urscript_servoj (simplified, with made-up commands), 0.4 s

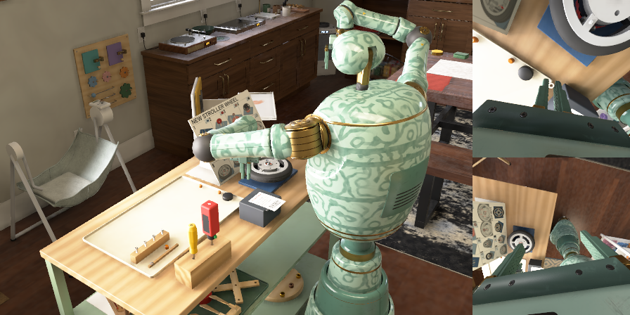R joints 141 54 -108 101 -110 133 -135, 408 -300 449, 0 0 -100, -74 -67 0, 110. L joints 80 39 -92 106 105 -99 48, 435 168 102, 0 1 -100, -76 -65 -1, 11. Torso joints 388. Base. Camera -869 1116 1050, 72 -50 -47, -58 -81 -3
right: servoj([2.4541, 0.9507, -1.8780, 1.7557, -1.9153, 2.3229, -2.3565])
right: rq_move(0)
left: servoj([1.3881, 0.6888, -1.6104, 1.8426, 1.8411, -1.7282, 0.8400])
left: rq_move(229)
set_torso([0.388])
set_base([0.000, 0.000, 0.0000])

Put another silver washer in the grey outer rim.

right: servoj([2.4539, 0.9515, -1.8776, 1.7559, -1.9146, 2.3227, -2.3567])
left: servoj([1.4073, 0.3757, -1.6346, 1.6343, 1.8519, -1.7295, 1.0287])
left: rq_move(233)
